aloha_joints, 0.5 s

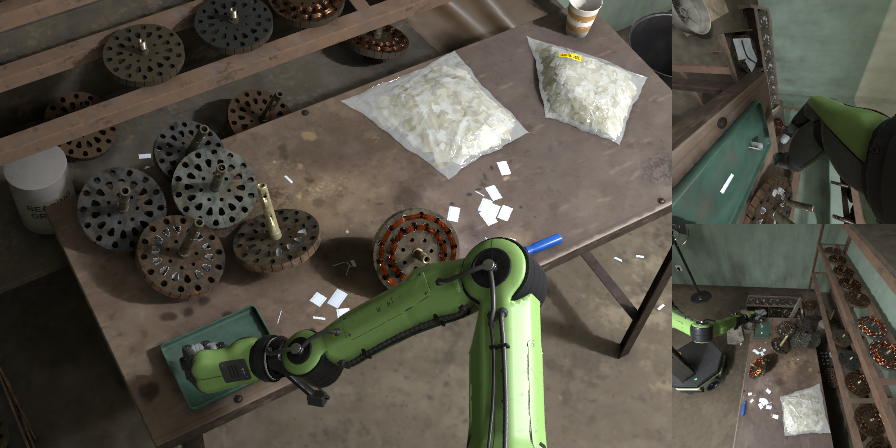R joints -28 106 118 -27 39, 538 -418 65, 59 -54 -59, 68 73 0, 9, tips 15 30 124, 15 64 126, 6 44 75, -10 40 66. Torso joints 414. Camera 177 244 1447, 14 -56 -82, -96 -28 3
[-0.492, 1.844, 2.057, -0.480, 0.689, 0.10, 0.015, 0.030, 0.124, 0.015, 0.064, 0.126, 0.006, 0.044, 0.075, -0.010, 0.040, 0.066, 0.414]

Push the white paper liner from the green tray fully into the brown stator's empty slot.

[-0.548, 1.859, 1.951, -0.261, 0.752, 0.10, 0.015, 0.030, 0.124, 0.016, 0.065, 0.125, 0.006, 0.044, 0.074, -0.010, 0.041, 0.067, 0.414]
